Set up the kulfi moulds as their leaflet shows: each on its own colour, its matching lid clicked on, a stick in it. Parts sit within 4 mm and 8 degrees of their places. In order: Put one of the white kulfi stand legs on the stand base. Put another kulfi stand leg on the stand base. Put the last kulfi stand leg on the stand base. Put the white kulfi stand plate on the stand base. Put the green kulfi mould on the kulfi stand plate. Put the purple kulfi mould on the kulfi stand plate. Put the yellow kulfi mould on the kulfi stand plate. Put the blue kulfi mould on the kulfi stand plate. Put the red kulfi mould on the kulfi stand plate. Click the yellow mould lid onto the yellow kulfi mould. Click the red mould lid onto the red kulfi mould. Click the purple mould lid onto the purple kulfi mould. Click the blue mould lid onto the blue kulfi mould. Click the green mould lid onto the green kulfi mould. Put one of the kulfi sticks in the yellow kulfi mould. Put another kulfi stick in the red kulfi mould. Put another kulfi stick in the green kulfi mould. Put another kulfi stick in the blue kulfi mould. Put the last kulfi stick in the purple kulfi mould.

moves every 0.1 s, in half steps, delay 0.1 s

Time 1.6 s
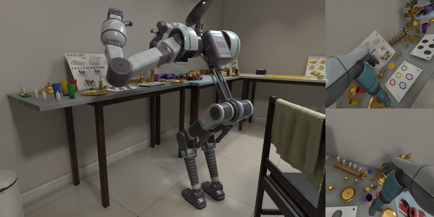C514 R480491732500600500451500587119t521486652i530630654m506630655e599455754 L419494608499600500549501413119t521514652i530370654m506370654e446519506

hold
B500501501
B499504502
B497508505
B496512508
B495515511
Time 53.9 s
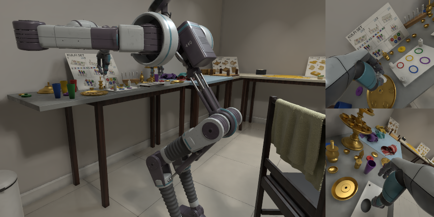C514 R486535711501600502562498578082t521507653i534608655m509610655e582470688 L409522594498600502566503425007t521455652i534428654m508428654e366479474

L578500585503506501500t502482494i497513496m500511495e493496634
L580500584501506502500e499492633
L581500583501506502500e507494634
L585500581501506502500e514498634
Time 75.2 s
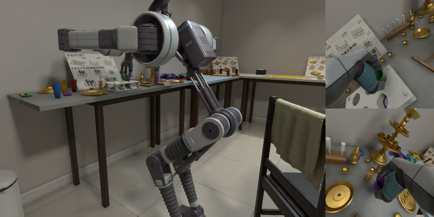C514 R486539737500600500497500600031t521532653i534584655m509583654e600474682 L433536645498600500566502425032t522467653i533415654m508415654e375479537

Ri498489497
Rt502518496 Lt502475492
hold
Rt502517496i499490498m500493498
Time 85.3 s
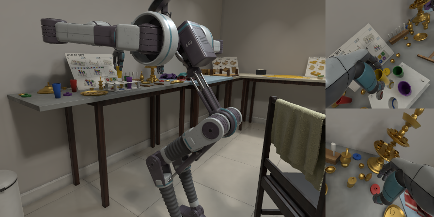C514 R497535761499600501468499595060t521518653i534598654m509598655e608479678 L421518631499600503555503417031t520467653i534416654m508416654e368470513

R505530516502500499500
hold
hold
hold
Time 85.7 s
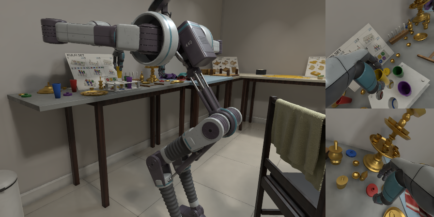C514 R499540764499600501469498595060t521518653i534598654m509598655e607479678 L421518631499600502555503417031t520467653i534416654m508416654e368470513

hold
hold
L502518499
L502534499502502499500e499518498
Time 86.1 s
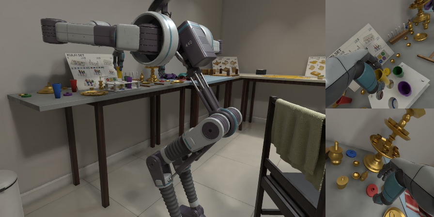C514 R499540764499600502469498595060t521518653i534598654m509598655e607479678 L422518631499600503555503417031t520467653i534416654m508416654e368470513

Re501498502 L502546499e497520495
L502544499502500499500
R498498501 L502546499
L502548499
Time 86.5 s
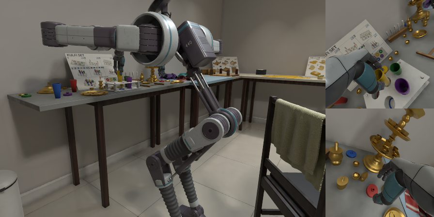C514 R498539764499600502469498595060t521518653i534598654m509598655e607479678 L422528631500600503555503416031t520467653i534416654m508416654e367475513

L500542500
L500534500
L500524500
L500518500e500504500
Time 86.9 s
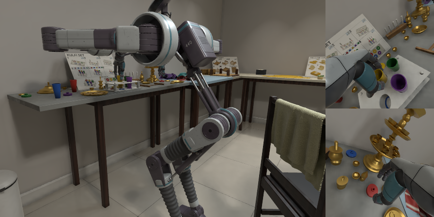C514 R498540764499600502469498595060t521518653i534598654m509598655e607479678 L422535631500600503555503416031t520467653i534416654m508416654e367480513

hold
hold
hold
Lt501487497i499507498m500506498
Lt500499500i500501500m500501500
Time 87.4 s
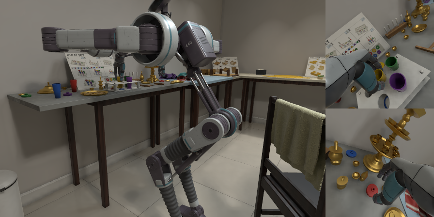C514 R498540764499600502469498595060t521518653i534598654m509598655e607479678 L422536631500600504555503416031t520468653i534416654m508416654e367480513

Lt500501500i500499500m500499500
hold
Lt500500499i500499500m500499500
Li500499500m500499500
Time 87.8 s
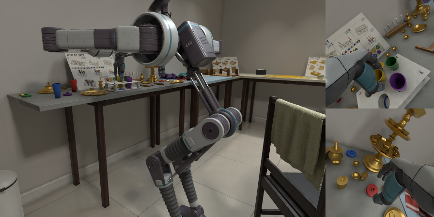C514 R498540764499600502469498595060t521518653i534598654m509598655e607479678 L422536631500600504555503416036t520470653i534414654m508414654e367480513

Lt500504500i500495500m500495500
Lt501510500i499490500m500490500
Lt501510501m500490500
Lt501506500i500495500m501495500
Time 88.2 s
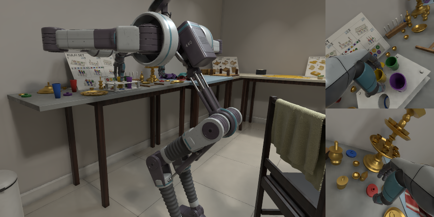C514 R498540764499600502469498595060t521518653i534598654m509598655e607479678 L422536631500600504555503416052t521478653i533406654m508405654e367480513

hold
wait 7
L500486500
L500462500
L491446489t500502500i500499500m500499500
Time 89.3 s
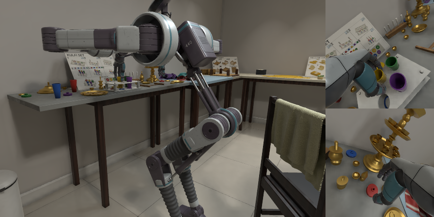C514 R498540764499600502469498595060t521518653i534598654m509598655e607479678 L422535631500600503555503416054t521479653i534404654m509404654e367479513

L475444469500498500500
L454460444e490476423
L439480425499496498500e491488403
L430496417499494498500e493498387
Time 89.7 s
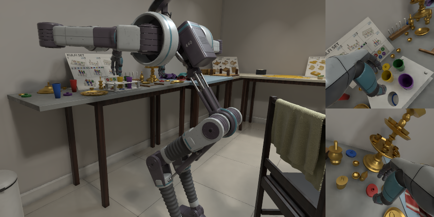C514 R499540764499600502469498595060t521518653i534598654m509598655e607479678 L415525624499600503556503417057t521481653i534404654m509403654e366474499

L431502414499492498500e498504384
L429500415498492501500e504506390
L432500415498492501500e509504391
L430500417497492499500e514506390
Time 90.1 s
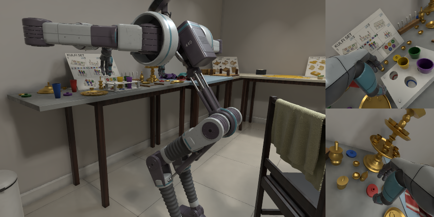C514 R498540764499600502469498595060t521518653i534598654m509598655e607479678 L401525606499600503560503420057t521481653i534404654m509403654e366476475

L429500415497490499500e519502391
L431504414497490499500e524504391
L431500414498490501500e529506395
L429500415498492501500e534506399
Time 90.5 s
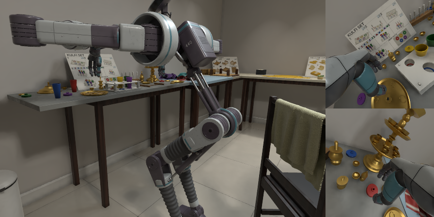C514 R498540764499600502469498595060t521518653i534598654m509598655e607478678 L386525588499600502565502424057t521481653i534404654m509403654e371476452

L430502417497492499500e536506402
L430498417499490498500e540504409
L431502414499490498500e543508409
L431500414498492501500e545506420
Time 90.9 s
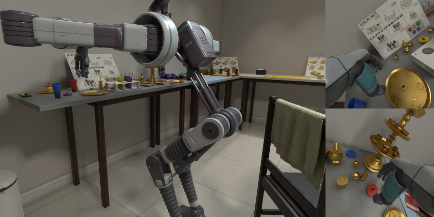C514 R499540764499600502469498595060t521518653i534598654m509598655e607479678 L372525571500600501570501429057t521481653i534404654m509403654e379478433

L431502414498492501500e546506424
L430500417498492501500e547504426
L429504415498492501500e545506434
L438498424500494500500
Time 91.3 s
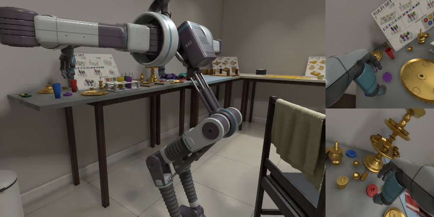C514 R499540764499600502469498595060t521518653i534598654m509598655e607479678 L357526553499600500574501432057t521481653i534404654m509403654e389479418

L449502438
L466500460500498500500
L483500482498498501500
L498500497
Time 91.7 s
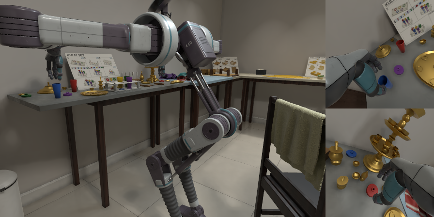C514 R498539764499600502469498595060t521518653i534598654m509598655e607479678 L348526542500600501575501434057t521481653i534404654m509403654e394480411

hold
hold
hold
L500518500
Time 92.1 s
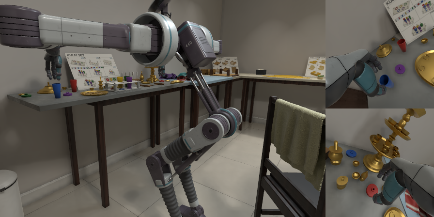C514 R499540764499600502469498595060t521518653i534598654m509598655e607479678 L348526542499600500576501435057t521481653i534404654m509403654e394480411

L500536500
L500548500
L500544500t500498500i500502500m500501500
L502538499t500495500i500505500m500505500
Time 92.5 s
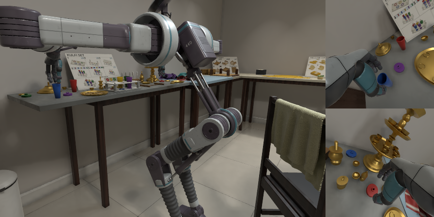C514 R498540764499600502469498595060t521518653i534598654m509598655e607479678 L348533542499600500576500435057t521481653i534404654m509403654e394481411

L502528499t500491500i500508500m500508500
L502516499t500489500i500510500m500510500
L500506500t500490500i500510500m500511500
Lt500493500i500505500m500504500
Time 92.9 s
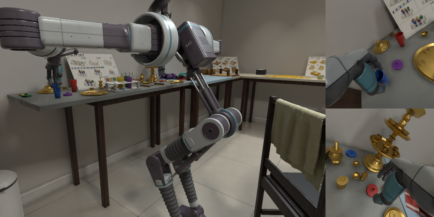C514 R498540764499600502469498595060t521518653i534598654m509598655e607479678 L348538542499600500576501435039t521472653i534413655m509412654e394482411

Lt500502500i499500500m499500500
Lt501491498i499503499m499503498
Lt502480495i499509497m499509496
Lt503472492i499514496m500513495
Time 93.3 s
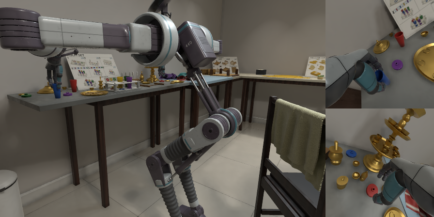C514 R499540764499600502469498595060t521518653i534598654m509598655e607479678 L348538542499600500576501435036t521470653i533415655m509414654e394482411

Lt503474493m500512496
Lt503474493i498514497m500513497
hold
Lm499513496
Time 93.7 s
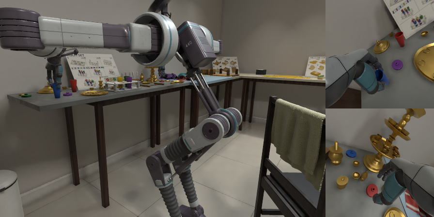C514 R499540764499600502469498595060t521518653i534598654m509598655e607479678 L348538542499600500576501435033t521468653i534416654m509415654e394482411

Li498514496
L501494502
L503472505
L509446511
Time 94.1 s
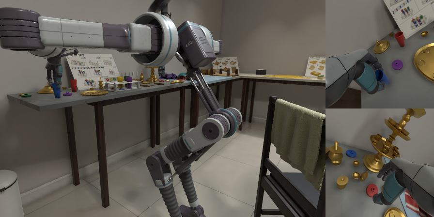C514 R498540764499600502469498595060t521518653i534598654m509598655e607479678 L348537542499600500576501435032t521469653i534416654m508416654e394482411

L529432529500498500500
L552436550500496500500e469480537
L570454566500494500500
L577472574500490500500
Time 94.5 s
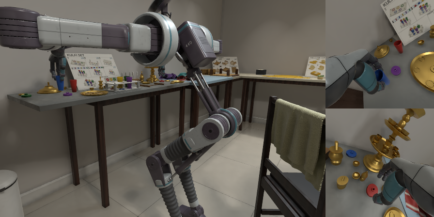C514 R499539764499600502469498595060t521518653i534598654m509598655e607479678 L356524549499600501577501436032t521469653i534416654m508416654e389478418

L581490576499488498500
L580494577498486501500e443484595
L581494576498486501500e444482604
L581492576500486500500e449478611
